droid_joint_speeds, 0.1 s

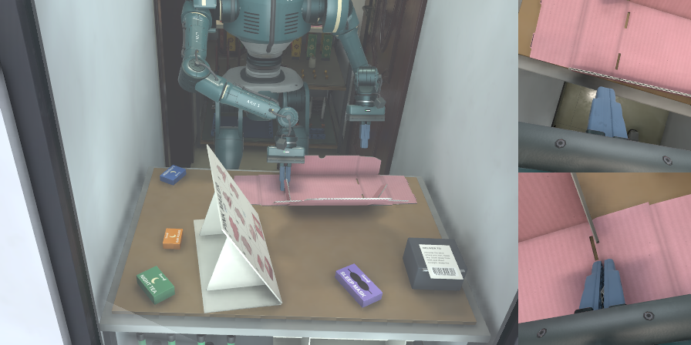R joints 68 7 -103 78 40 -70 92, 518 14 830, 49 -4 -87, -9 -100 0, 2. L joints 2 27 -4 126 24 -99 18, 413 275 911, 42 -1 -91, -3 -100 0, 0. Torso joints 455. Base. Camera 1785 -224 1769, -82 10 -57, 10 99 4

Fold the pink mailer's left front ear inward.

[0.00, 0.00, 0.00, 0.00, 0.00, 0.00, 0.00, 0.99, -0.35, 0.00, 0.02, -0.32, -0.11, 0.61, -0.15, 1.00, 0.001, 0.000, 0.000, 0.00]
